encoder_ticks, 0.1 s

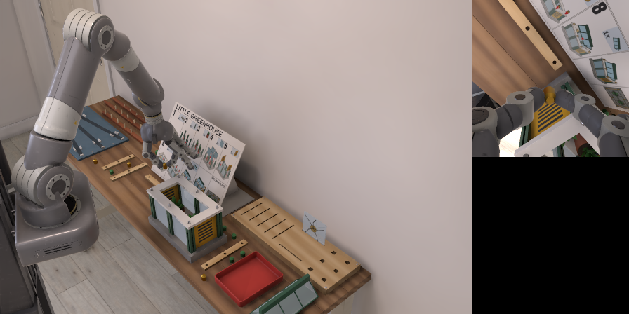R joints -33 31 13 115 -30 39 72, 427 334 999, 9 -2 -100, 93 -35 9, 10, tips 0 -18 175, 30 103 173, 0 15 178, -30 94 177. Torso joints 876. Camera 189 -1141 2026, 27 78 -57, 94 -34 -2
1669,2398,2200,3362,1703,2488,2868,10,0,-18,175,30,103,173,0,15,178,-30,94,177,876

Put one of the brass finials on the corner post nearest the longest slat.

1731,2366,2204,3381,1715,2500,2797,0,0,-8,172,30,108,169,0,0,171,-30,94,177,876
